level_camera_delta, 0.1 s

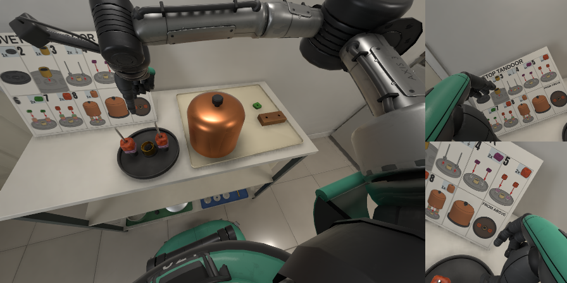R -199 262 310, -22 97 -5, -24 0 97, 29, tips 15 16 124, 15 77 125, 6 44 74, -10 41 66, -21 39 58. L -367 79 131, 12 91 40, 32 35 -88, 96, tips 15 12 123, 21 -106 124, 4 -106 125, -13 -107 122, -28 -104 102. Base. Camera 444, 5 81 58, 100 -6 0

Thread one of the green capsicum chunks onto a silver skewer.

R531509546500497499499t500500500i500500500m500500500r500500500l500500502 L500500500 B500500500
